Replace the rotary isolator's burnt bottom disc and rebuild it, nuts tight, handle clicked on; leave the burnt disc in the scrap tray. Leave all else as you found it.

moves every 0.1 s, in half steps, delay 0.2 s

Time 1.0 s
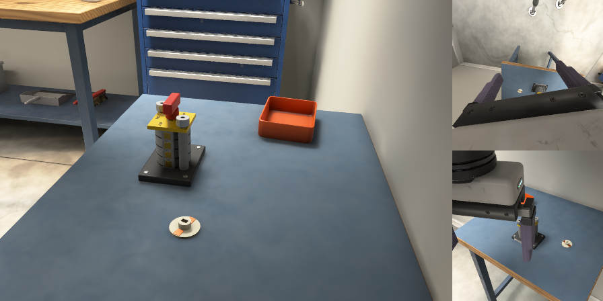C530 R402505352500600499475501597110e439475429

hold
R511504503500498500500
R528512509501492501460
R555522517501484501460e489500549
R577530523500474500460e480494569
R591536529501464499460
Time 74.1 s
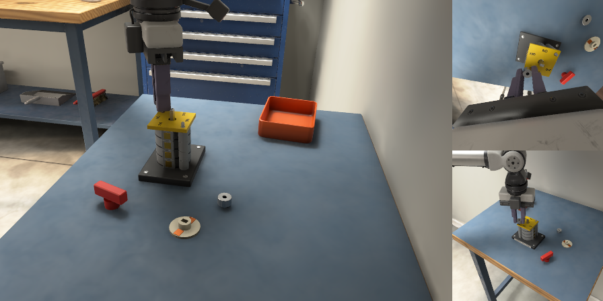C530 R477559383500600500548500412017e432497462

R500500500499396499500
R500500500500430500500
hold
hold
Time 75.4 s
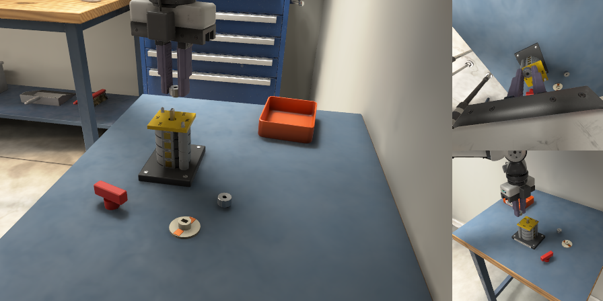C530 R484554386500600500594500465017e433494460

R582562527500492497500
R573570524499492499500
R553574518
R534570512500496497500
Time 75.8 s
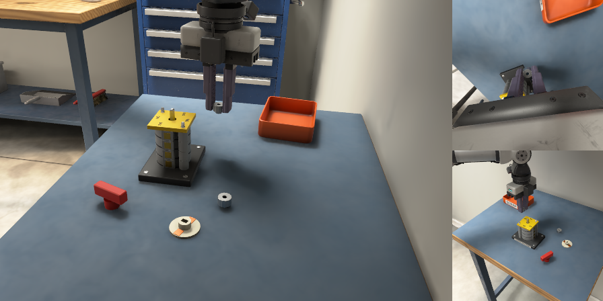C530 R502566393500600500596500471017e438502454

R515554505
R507536502501498499513
R500520500
R499508499500500500500
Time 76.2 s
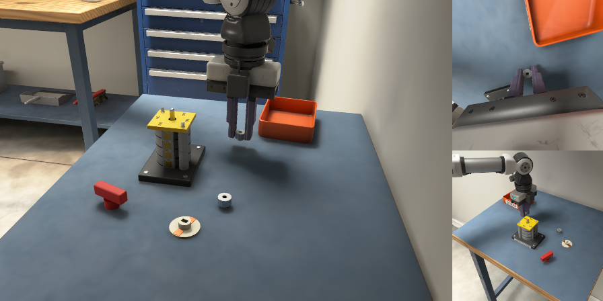C530 R508578395500600500596500473017e439508452

R500500500
hold
hold
hold
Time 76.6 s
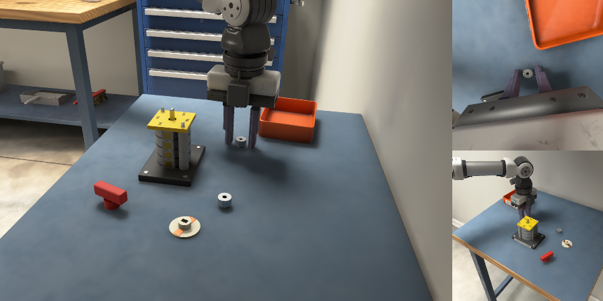C530 R508581395500600500596500473030e439509451

R500480500
R499458499500500500540
R492430494500498500540
R480414488500496500540
R464410477500492500540
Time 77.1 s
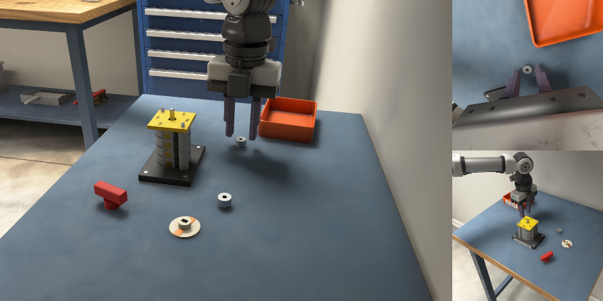C530 R508575395500600500596500473030e439507452

R443420464500492500534
R425440451500492500500
R416458448500492500500
R416480448500492503500
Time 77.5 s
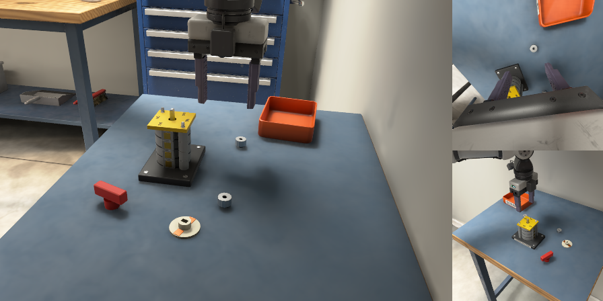C530 R497557388501600500598499479070e436495454

R424500453500494503500
R447522465499496501500
R469536480e504520499
R487540493e503526503
